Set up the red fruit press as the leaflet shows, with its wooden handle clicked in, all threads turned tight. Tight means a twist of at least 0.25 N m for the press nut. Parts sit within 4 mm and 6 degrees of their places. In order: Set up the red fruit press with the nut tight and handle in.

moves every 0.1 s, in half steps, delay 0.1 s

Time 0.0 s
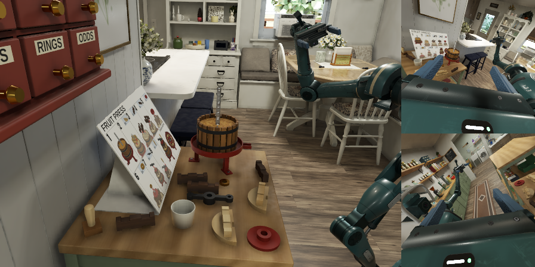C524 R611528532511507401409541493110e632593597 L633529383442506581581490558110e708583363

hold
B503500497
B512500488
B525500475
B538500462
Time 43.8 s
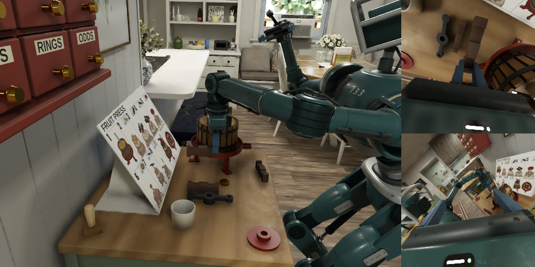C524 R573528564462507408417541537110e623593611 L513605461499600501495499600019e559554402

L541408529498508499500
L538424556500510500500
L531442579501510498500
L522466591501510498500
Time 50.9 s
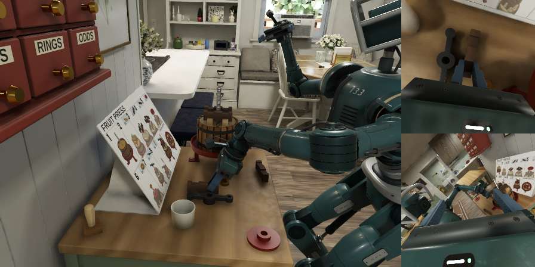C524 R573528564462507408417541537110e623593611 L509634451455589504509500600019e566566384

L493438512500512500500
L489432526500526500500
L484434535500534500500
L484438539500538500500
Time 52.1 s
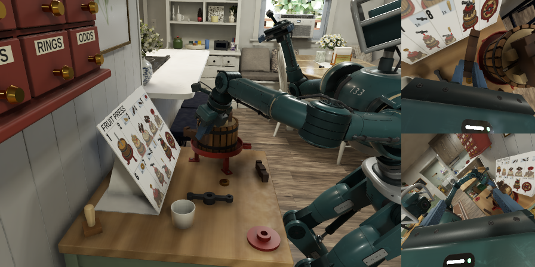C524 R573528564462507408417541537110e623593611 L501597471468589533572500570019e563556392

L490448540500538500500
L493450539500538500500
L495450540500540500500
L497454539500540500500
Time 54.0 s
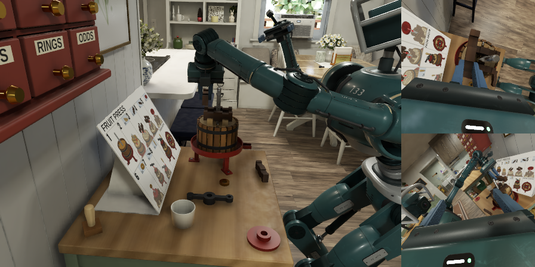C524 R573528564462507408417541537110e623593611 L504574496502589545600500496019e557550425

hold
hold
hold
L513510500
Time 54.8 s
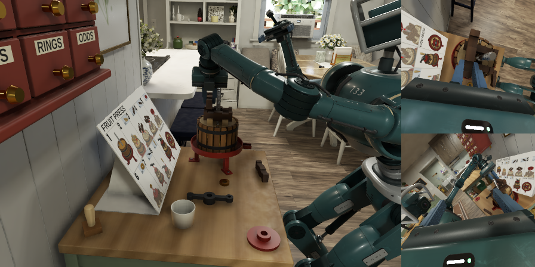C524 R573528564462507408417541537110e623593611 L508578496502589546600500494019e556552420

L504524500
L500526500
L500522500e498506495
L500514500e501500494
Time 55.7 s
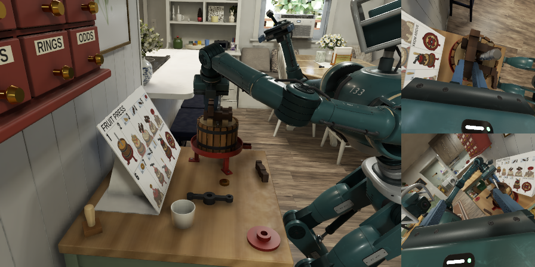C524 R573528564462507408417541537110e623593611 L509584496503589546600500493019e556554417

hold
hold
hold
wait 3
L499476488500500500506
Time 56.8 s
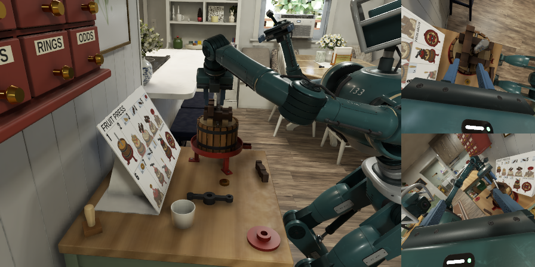C524 R573528565462507408417541537110e623593611 L513577490503589546600500494040e557551413

L575556460497494501500
L574582467496494498500
L571586467498494499500
L571586467498494499500
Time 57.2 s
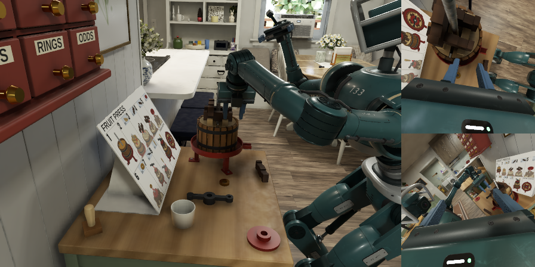C524 R573528565462507408417541537110e623593611 L529589482500590544600500499040e561556395

L569586468498494499500e526526446
L568588470496494498500
L568586470496494498500
L566586469498494499500
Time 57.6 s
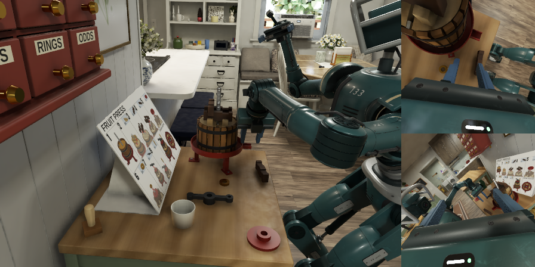C524 R573528564463507408417541537110e623593611 L543608476498591542600500504040e567562382

L561580471498494499500
L551564477
L535544485498498499500
L518524491
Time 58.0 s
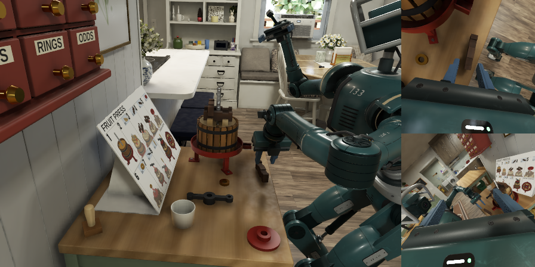C524 R573528564462507408417541537110e623593611 L555623470497591541600500508040e572569375

hold
hold
hold
hold
L498522508
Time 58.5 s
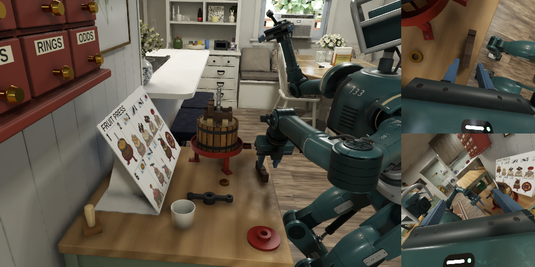C524 R573528564462507408417541537110e623593611 L557625470497591541600500508040e573570374

L496542516
L494550520500498500500
L494542515
L497526510
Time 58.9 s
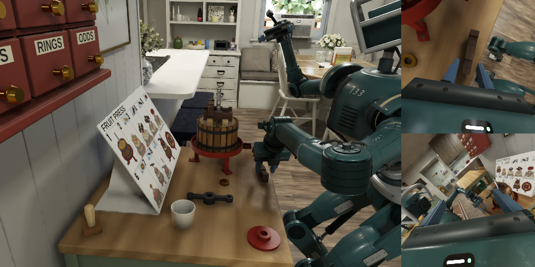C524 R573528564462507408417541537110e623593611 L556633473497591541600500509040e570573376

Le497496501
hold
hold
L500500500500500500460
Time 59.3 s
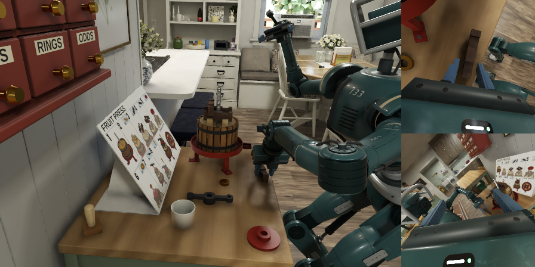C524 R573528564462508408417541537110e623593611 L555635474496591541600500509040e569574378

hold
hold
hold
hold
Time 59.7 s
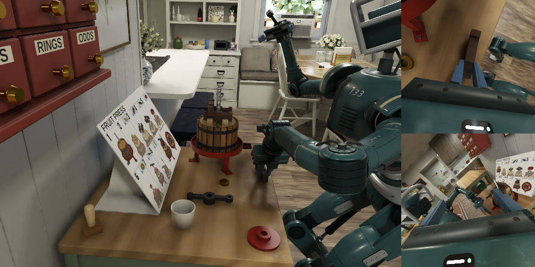C524 R573528564462507408417541537110e623593611 L555635473496591541600500509020e569574378

hold
L500496500
L500476500
L496450500
L486428502500502500500
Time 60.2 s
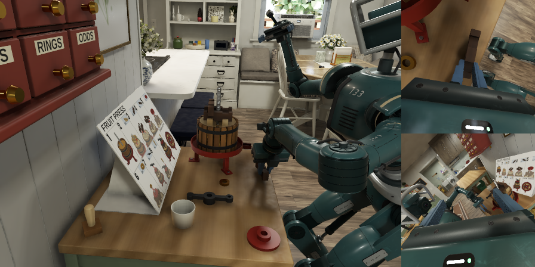C524 R573528564462507408417541537110e623593611 L555632474496591541600500509019e569573378

L476414503500504500500
L469406504500506500500
L464402504500506500500
L461400505500506500500e492454519
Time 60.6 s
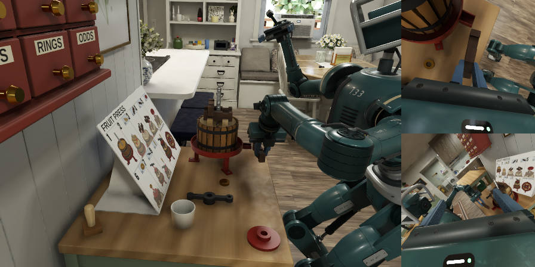C524 R573528564462507408417541537110e623593611 L550613474498591541600500506019e569566378

L461402506499506502500
L459404513499506502500
L458406519500506500500
L454410532500508500500
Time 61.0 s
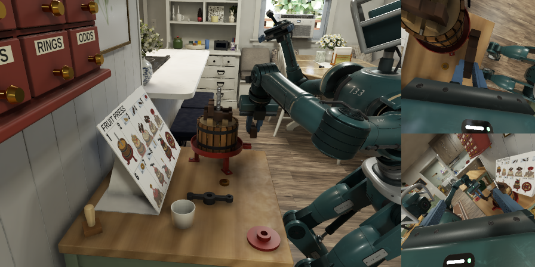C524 R573528564462507408417541537110e623593611 L542592476499591541600500501019e567557383

L450420544500508500500
L451440560500506500500
L455458569500506500500
L466480561
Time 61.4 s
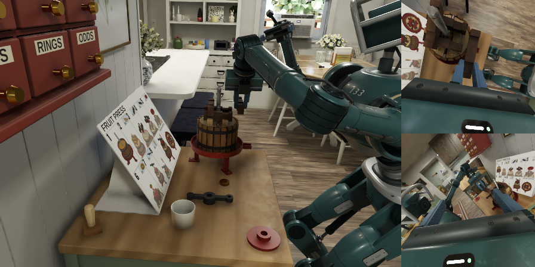C524 R573528564462508408417541537110e623593611 L532577486502591541600499496019e562550397

L476492546501502503500
L487500525501502503500
hold
hold
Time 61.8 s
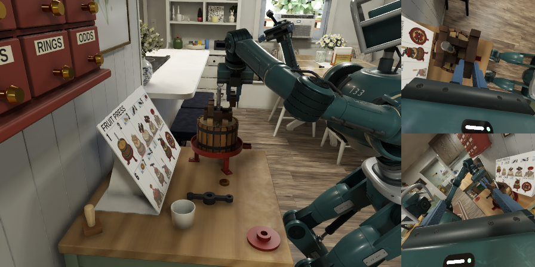C524 R573528564462507408417541537110e623593611 L527575494503591541600500493019e559548409

hold
L487508502
L477518506
L474522507501500498500
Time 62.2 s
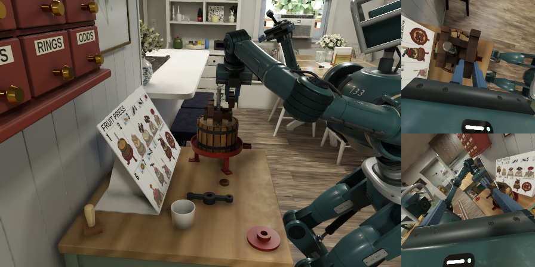C524 R573528564462507408417541537110e623593611 L525576495502591541600500494019e559548409

L479518505
L487518502
L496522503
L500526500
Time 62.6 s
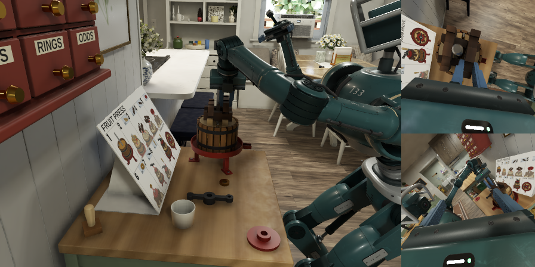C524 R573528564462507408417541537110e623593611 L522580496503591541600500494019e557551411

L501524498e499504493
L500514500
hold
hold
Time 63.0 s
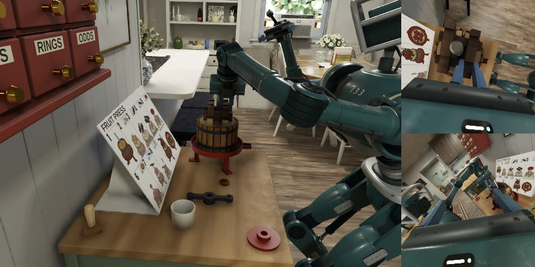C524 R573528564462507408417541537110e623593611 L522584495503591541600500494019e557552410

L500502500500500500515
hold
hold
hold
hold
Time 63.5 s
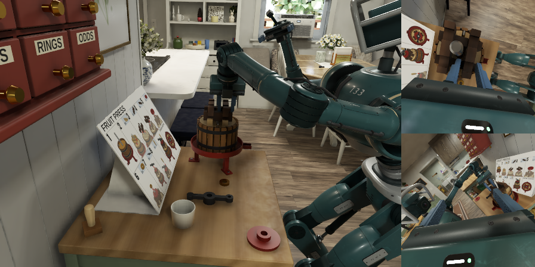C524 R573528564462507408417541537110e623593611 L522584496503591541600500494034e557552410

hold
L499476488500500500522
L501458473500498500500
L506466445500490500500
L514494422500480500500
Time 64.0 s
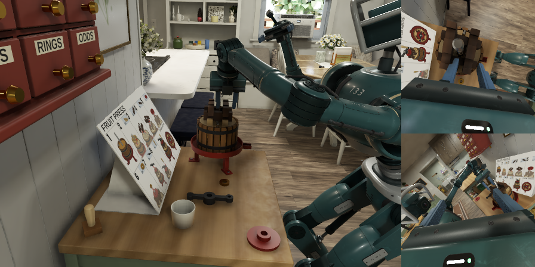C524 R573528565462507408417541537110e623593611 L522580493502591541600500494048e558550409

L517522407500474500500
L522542406500472500500
L522554406500470500500
L523554404501470498500
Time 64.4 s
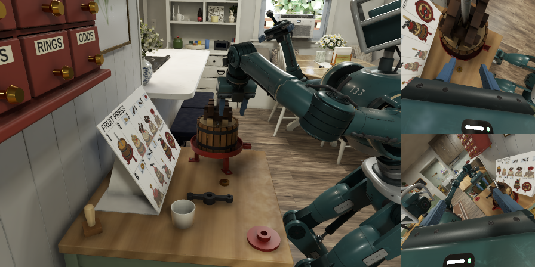C524 R573528564462507408417541537110e623593611 L526583475495591541599500511056e564553390

L523554404501472498500
L522552406498472499500e565522419
L522554406498470499500
L522552406500470500500
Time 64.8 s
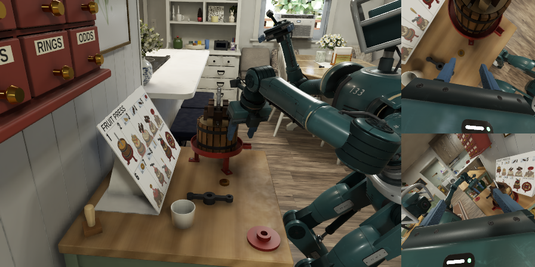C524 R573528564462507408417541537110e623593611 L531595455486591540595500533056e577559370

L525554405500470500500
L525552405500470500500
L523552404501472498500
L523554404501472498500
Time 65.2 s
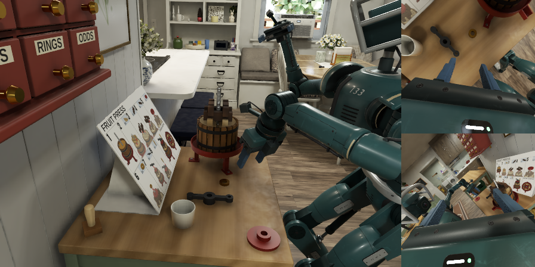C524 R573528564462507408417541537110e623593611 L536606435477591536585500553056e594565357

L523554404500470500500
L523552404498470499500
L522550407498472499500
L520546414500474500500
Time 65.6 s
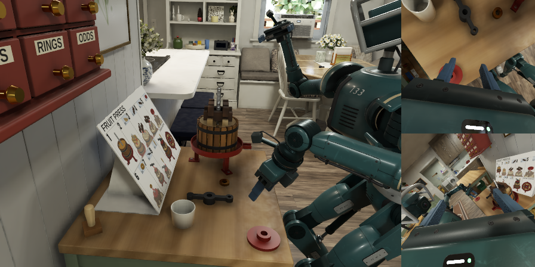C524 R573528564462507408417541537110e623593611 L541617414471591531571500570056e614570349

L518538431500478500500
L513528450500484500500
L507516474
hold
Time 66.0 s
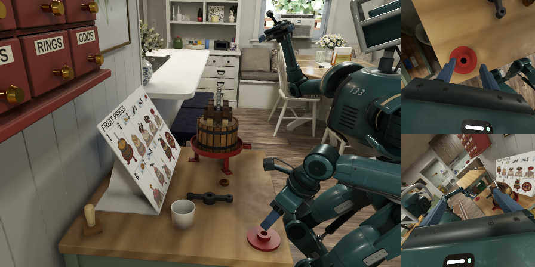C524 R573528564462507408417541537110e623593611 L545625399466591526560499580056e628571347

L501500498
hold
L497502501
L491520504
L483540507
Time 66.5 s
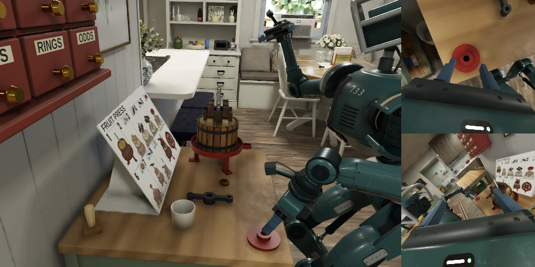C524 R573528564462507408417541537110e623593611 L545626398466591525559500581056e628571347

L479546509
L482540509
L490526506
hold
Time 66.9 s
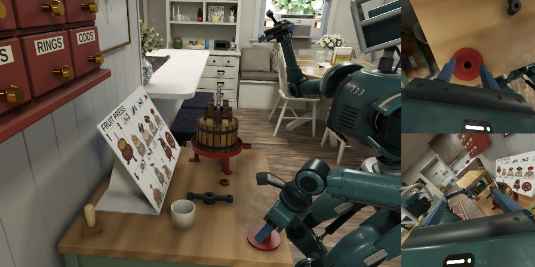C524 R573528564462507408417541537110e623593611 L541635400466591525559499581056e623571347

L500500500499498502500
hold
hold
L500500500500500500460
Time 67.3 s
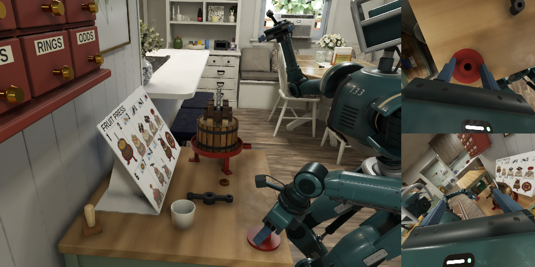C524 R573528564462507408417541537110e623593611 L541636400465591525558500581056e622572347

L500500500500500500460
L500500500500500500460
L500500500500500500460
L500500500500500500463
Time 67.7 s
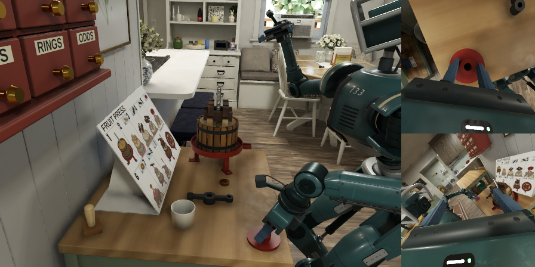C524 R573528564462507408417541537110e623593611 L541636400465591525558500581037e622572347

hold
L500496500
L499476502
L497452510
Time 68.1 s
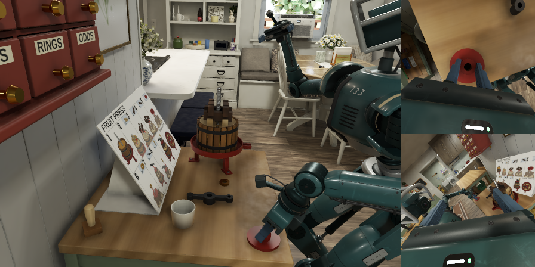C524 R573528564462507408417541537110e623593611 L541636400466591525558500581033e622572347

L494434533
L493430557
L488430575
Re500502500 L488432584e428484516
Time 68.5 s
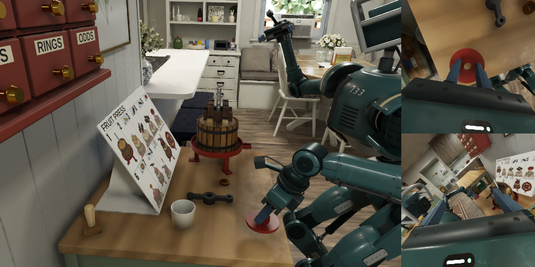C524 R573528564462507408417541537110e623593611 L540624406466591524558500581033e619571348

L488434587
L488434587
L488436587
L487436586
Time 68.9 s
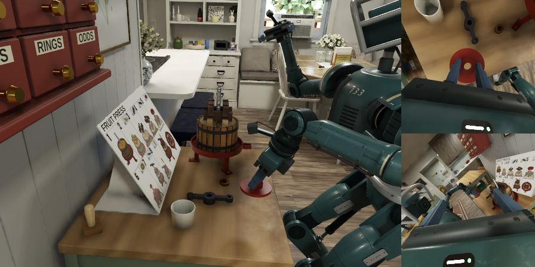C524 R573528564462508408417541537110e623593611 L537610424466591524558500581033e603567352

L487434586500502500500
L487436586
L487436586e432454561
L487434586e438450567
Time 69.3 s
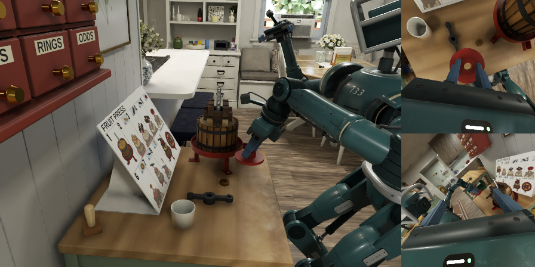C524 R573528564462508408417541537110e623593611 L534597442466591524559500581033e585560363

L488434587e442452571
L488434587e449454575
L487436586e456454579
L487434586
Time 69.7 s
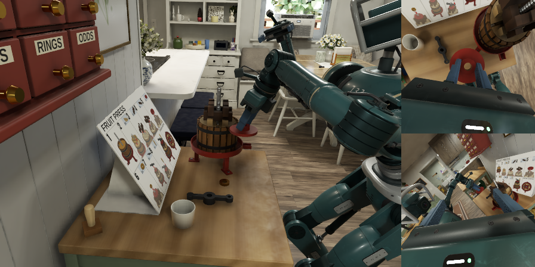C524 R573528564462508408417541537110e623593611 L531583461466591524559500581033e573550378

L488434587
L488436587
L489438582
L490442576
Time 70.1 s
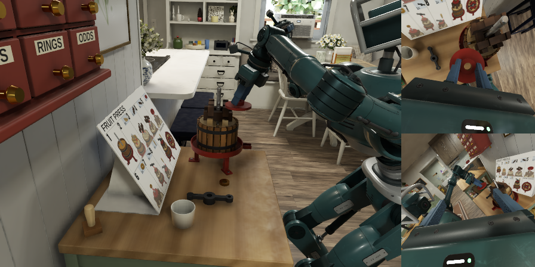C524 R573528564462508408417541537110e623593611 L529570479467591525559500581033e566541396

L491454561
L494466542
L496482520
L499492506
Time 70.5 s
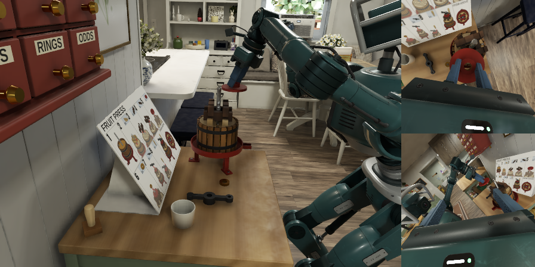C524 R573528565462507408417541537110e623593611 L527560492467591525559500581033e564535410

hold
hold
L487498511
L472500524
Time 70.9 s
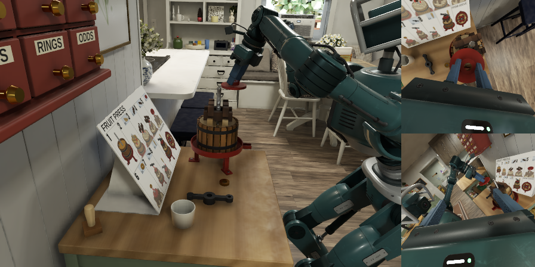C524 R573528564462507408417541537110e623593611 L526560493466591525559500581033e564535411

L461504531
L460504533
L465502529502500501500
L472502524
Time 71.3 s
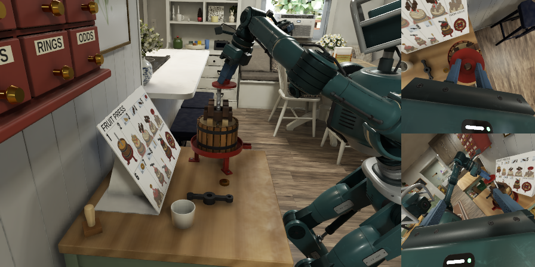C524 R573528564462507408417541537110e623593611 L518561500467591525559500581033e562535419

L485506512
L495512504
L502518501
L503524499
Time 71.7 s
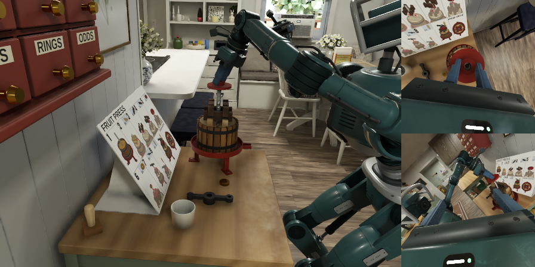C524 R573528564462507408417541537110e623593611 L515563502466591525559500581033e562537423

L501534498
L500542500
L500542500
L502538501
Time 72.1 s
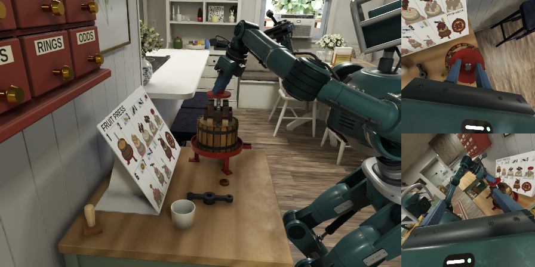C524 R573528564462507408417541537110e623593611 L515571502466591525559500581033e560540421

L503528499
L501520498
L500510500
hold
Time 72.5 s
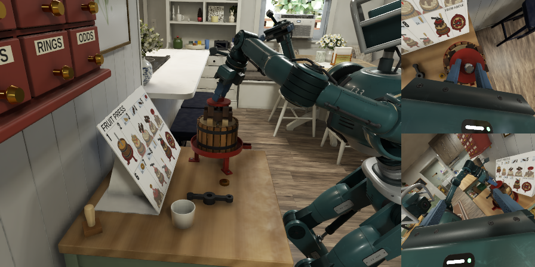C524 R573528564462507408417541537110e623593611 L515577502466591525559500581033e559543419

hold
L500502500500500500517
hold
hold
hold
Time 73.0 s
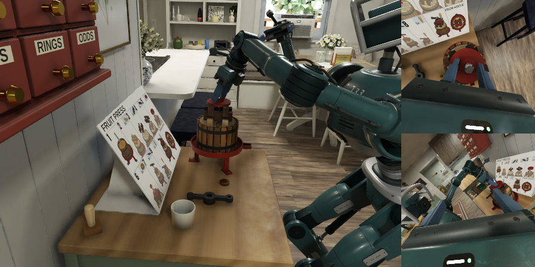C524 R573528564462507408417541537110e623593611 L515577502466591525559500581046e559543420

hold
hold
L508478493500500500504
L519460485
L540458471500506500500
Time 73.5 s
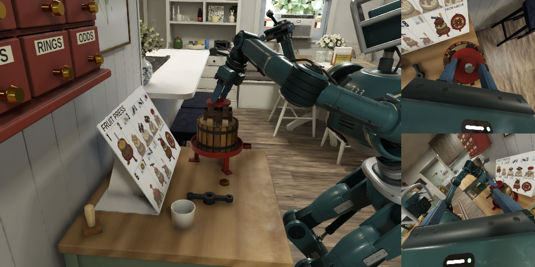C524 R573528565462507408417541537110e623593611 L516576502466591525559500581051e559543419

L556480457500516500500e514486439
L548518446500522500500
L531558442500528500500
L514584444499530497500
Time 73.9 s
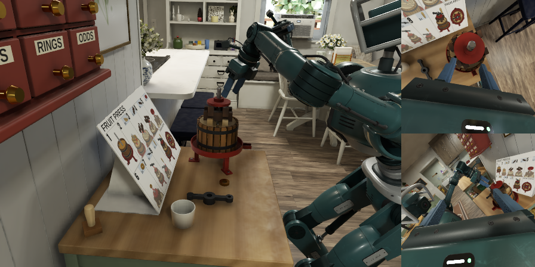C524 R573528564462507408417541537110e623593611 L525572494468590529566500575054e562541408

L504586446499528497500
L498586447500526500500
L493588449500528500500
L490588450500528500500
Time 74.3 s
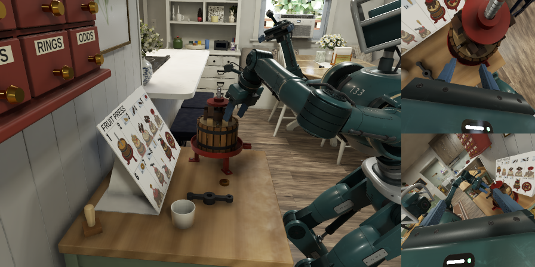C524 R573528565462507408417541537110e623593611 L527590482475590534580500560054e563553393

L488588451500526500500
L489588451500526500500
L488588449500526500500
L489584451500524500500
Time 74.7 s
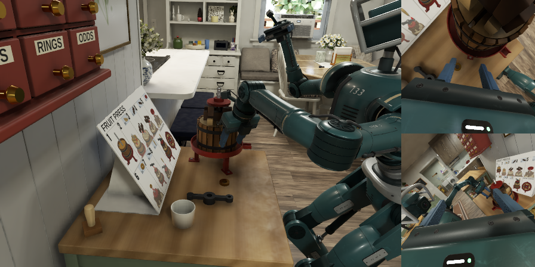C524 R573528564462507408417541537110e623593611 L525608471482590539591500542054e566565382

L489578456500522500500e518532474
L491562466500518500500
L493542474500514500500
L498522486
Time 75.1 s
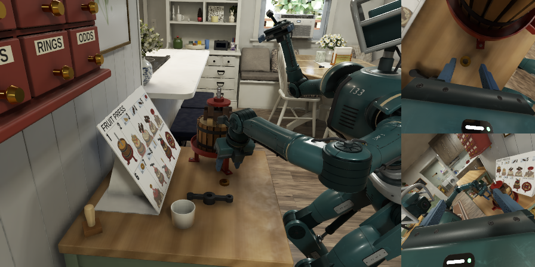C524 R573528564462507408417541537110e623593611 L522625462488590541596500527054e570573377

L500508496
hold
hold
hold
hold
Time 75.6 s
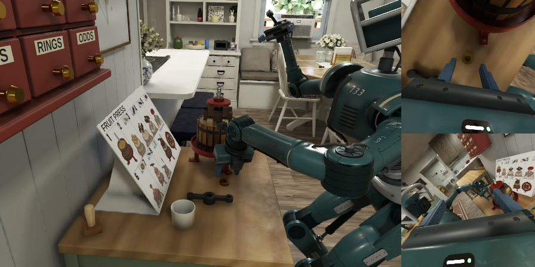C524 R573528564462507408417541537110e623593611 L522628460489590542597500524054e571574376

L499498502
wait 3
L499512506
L498526512
L497536514
